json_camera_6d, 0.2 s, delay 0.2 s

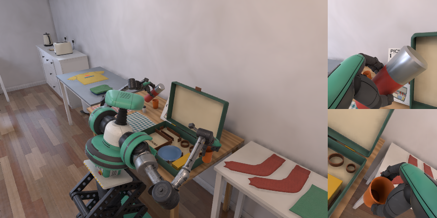R 246 238 1236, -10 81 58, 76 -32 56, 52, tips 15 13 124, 24 80 125, 6 79 125, -10 43 56, -22 42 51. L -74 -122 1651, 56 64 52, -18 71 -68, 49, tips 15 -14 124, 24 -78 125, 6 -79 125, -10 -43 56, -22 -42 51. Base. Camera 973, -1 -88 -47
{"right": {"position": [0.246, 0.238, 1.236], "rotation": [-0.639, -0.499, 0.585, 0.763, -0.316, 0.564], "gripper": 0.052, "thumb": [0.015, 0.013, 0.124], "index": [0.024, 0.080, 0.125], "middle": [0.006, 0.079, 0.125], "ring": [-0.010, 0.043, 0.056], "little": [-0.022, 0.042, 0.051]}, "left": {"position": [-0.074, -0.122, 1.651], "rotation": [0.807, -0.282, -0.518, -0.184, 0.714, -0.676], "gripper": 0.049, "thumb": [0.015, -0.014, 0.124], "index": [0.024, -0.078, 0.125], "middle": [0.006, -0.079, 0.125], "ring": [-0.010, -0.043, 0.056], "little": [-0.022, -0.042, 0.051]}, "base": [0.000, 0.000, 0.000]}

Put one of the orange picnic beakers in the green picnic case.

{"right": {"position": [0.246, 0.239, 1.235], "rotation": [-0.639, -0.500, 0.584, 0.763, -0.317, 0.563], "gripper": 0.036, "thumb": [0.016, 0.033, 0.121], "index": [0.023, 0.070, 0.124], "middle": [0.006, 0.069, 0.123], "ring": [-0.010, 0.043, 0.056], "little": [-0.021, 0.042, 0.051]}, "left": {"position": [-0.047, -0.079, 1.645], "rotation": [0.833, -0.120, -0.540, -0.314, 0.701, -0.640], "gripper": 0.034, "thumb": [0.019, -0.044, 0.117], "index": [0.023, -0.063, 0.123], "middle": [0.006, -0.065, 0.121], "ring": [-0.010, -0.042, 0.057], "little": [-0.021, -0.042, 0.051]}, "base": [0.000, 0.000, 0.000]}
